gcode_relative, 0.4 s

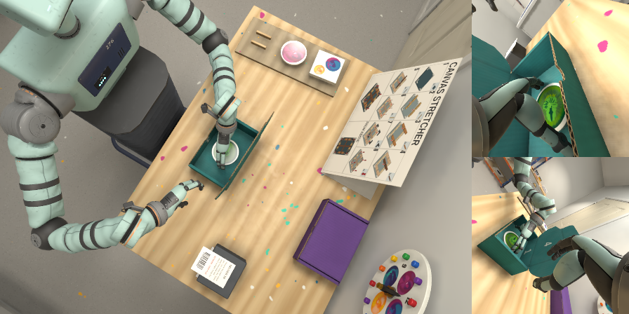R 475 -193 1033, 33 25 -91, 15 94 31, 50, tips 13 8 104, 18 71 105, 3 71 105. L 461 1 862, 5 9 -100, -38 92 6, 81, tips 12 24 95, 18 -108 91, 3 -110 91. Base. Camera 608 -183 1902, -9 17 -98, 86 50 1

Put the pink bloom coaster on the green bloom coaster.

T1 G91 G1 X0.0 Y0.0 Z0.0 A0.0 B0.0 C0.0 S50.4
T2 G91 G1 X0.0 Y-0.5 Z39.6
T2 M100 (thumb) 1.0 0.7 0.2
T2 M100 (index) -0.5 1.4 1.2
T2 M100 (middle) 0.0 3.4 3.8
